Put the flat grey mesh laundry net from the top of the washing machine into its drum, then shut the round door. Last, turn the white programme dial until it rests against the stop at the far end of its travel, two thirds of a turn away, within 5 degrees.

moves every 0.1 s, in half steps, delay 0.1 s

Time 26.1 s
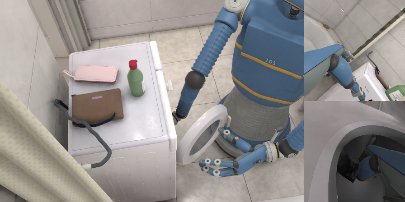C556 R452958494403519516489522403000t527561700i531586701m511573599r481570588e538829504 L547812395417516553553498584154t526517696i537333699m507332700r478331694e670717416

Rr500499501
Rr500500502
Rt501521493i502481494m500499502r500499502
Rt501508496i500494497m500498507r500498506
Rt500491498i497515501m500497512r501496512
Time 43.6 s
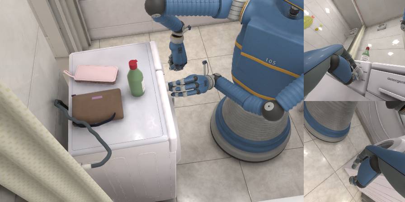C556 R511910604460588523535538415020t526543698i537607700m503570619r481564607e489749563 L507837503401501485493585553019t528447698i537400701m507404698r478405694e632833449

L497500505388504486500
L497500505388504486500t500482493i500517494
L498500503389504484500t500481493i500518494m500501499
L498500503389504484500e485346431
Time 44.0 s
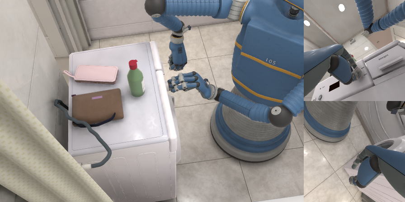C556 R511910604460588523535538415020t526543698i537607700m503570619r481564607e489749563 L507837503401499485500600496018t527446697i537400700m507405698r478405694e633823438

L498500503398504484500t501479493i500518494
L498500503407502485500
L498500503422502487500t501478493i500519494m500501500
L498500503435502488500t501475492i500521493m500503500r500502500
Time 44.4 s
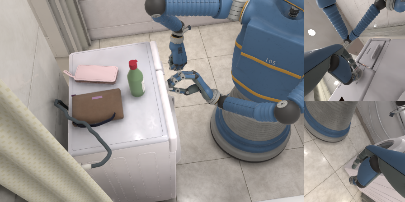C556 R511910604459588523535539415020t526543698i537607700m503570619r481564607e489749563 L507837503401499486508580440018t527446697i537400700m507406697r478405694e631797428

L498500503449502491500
L498500503462500494500t501474491i499522493e497436498
L498502503475500495500
Lt501472490i499524492m500502499r500501500
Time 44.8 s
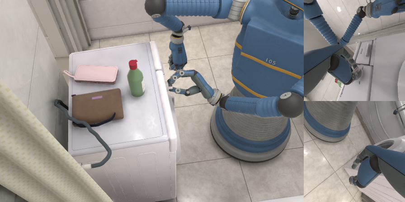C556 R511910604460588523535539415020t526543698i537607700m503570619r481564607e489749563 L507837503401499486511558419016t527446697i537400700m507409697r478407694e630779426

Lt502471490
hold
Lt502469489i499526491
Lt502474491i499522493
L498500503t501489497i500509498
Lt500501500i500499500m500499500r500499500
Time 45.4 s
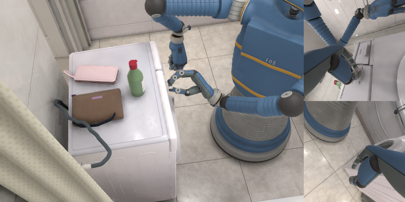C556 R511910604460588523535538415020t526543698i537607700m503570619r481564607e489749563 L507837503401500487510557418014t527445697i536400701m507410696r478408694e630778426

Lt500502500i500498500m500498500r500498500
Lt500503500i500497500m500496500r500496500
Lt500503500i500496500m500495501r500495500
Lt500510500i500491499m500487502r500487500
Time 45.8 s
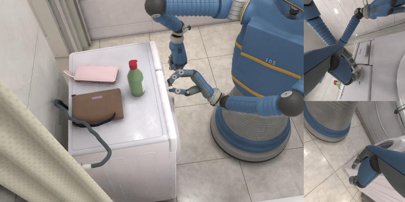C556 R511910604460588523535538415020t526543698i537607700m503570619r481564607e489749563 L506837503401500486511556418022t527450697i537397701m507406696r478404694e630778426

Lt500521500i500485499m500480502r500482500
Lt500518500m500481502
Lt500509501m500488502r500488500
hold
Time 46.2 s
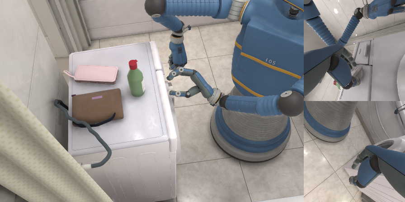C556 R511910604460588523535538415020t526543698i537607700m503570619r481564607e489749563 L506837503401500486511556418058t527468697i537383700m507386699r478387694e630778426

Lt500499500m500498500
Lm500499500
Lm500499500
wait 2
L504500500
L508500502
L512500503
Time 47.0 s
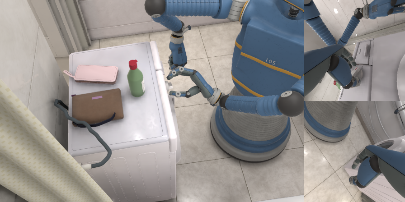C556 R511910604460588523535538415020t526543698i537607700m503570619r481564607e489749563 L506837503401500486511556418060t527468698i537382700m507382699r478381694e630778426

L521500503
L533500503
L548498500
L560494496
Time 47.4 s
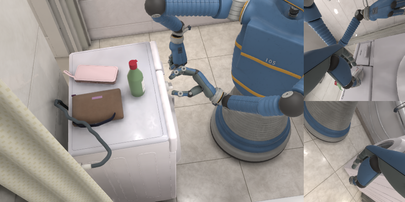C556 R511910604460588523535538415020t526543698i537607700m503570619r481564607e489749563 L511837504401500486512556418060t527468698i537382700m507382699r478381694e631777425

L575488483
L586482471
L596478463e555472449
Re500498504 L600476459
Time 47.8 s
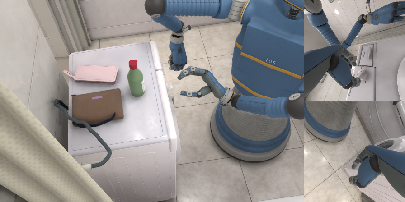C556 R511910604460588523535538415020t526543698i537607700m503570619r481564607e490749563 L526834500401501486512556418060t527468698i537382700m507382699r478381694e638772418

L599476458
L593474459
L575482467
L555488477
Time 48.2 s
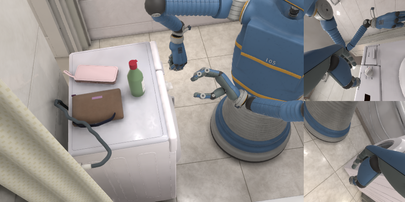C556 R511910604460588523535539415020t526543698i537607700m503570619r481564607e489749564 L542830493401501487512556418060t527468698i537382700m507382699r478381694e649766410

L531492486
hold
hold
hold
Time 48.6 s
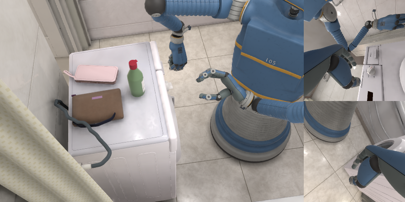C556 R511910604460588523535538415020t526543698i537607700m503570619r481564607e489749564 L545829491401500487511556418060t527468698i537382700m507382699r478381694e651765408

hold
hold
hold
hold
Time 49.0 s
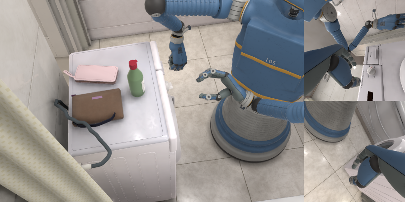C556 R511910604460588523535538415020t526543698i537607700m503570619r481564607e489749564 L545829491401500486511556418060t527468698i537382700m507382699r478381694e651765408

hold
hold
hold
hold
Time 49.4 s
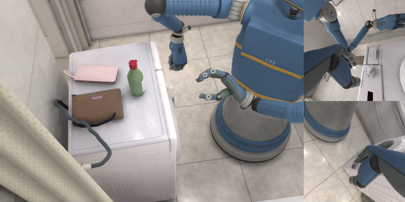C556 R511910604460588523535538415020t526543698i537607700m503570619r481564607e489749564 L545829491401500486511556418060t527468698i537382700m507382699r478381694e651765408

done
